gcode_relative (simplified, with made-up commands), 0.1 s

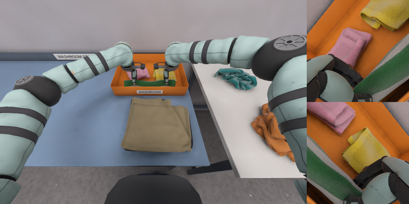R 647 -74 875, -25 0 -97, 97 1 -25, 17, tips 12 23 104, 18 52 106, 3 53 105. L 645 109 875, -24 0 -97, -97 0 25, 16, tips 13 -24 105, 17 -52 105, 4 -52 105. Base. Head 0 40. Camera 191 0 1280, 60 0 -80, 0 -100 0

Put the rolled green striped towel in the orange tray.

T1 G91 G1 X2.2 Y0.1 Z-2.9 A0.0 B1.3 C0.0 S14.1
T2 G91 G1 X2.2 Y0.0 Z-3.0 A0.0 B1.3 C0.0 S14.0
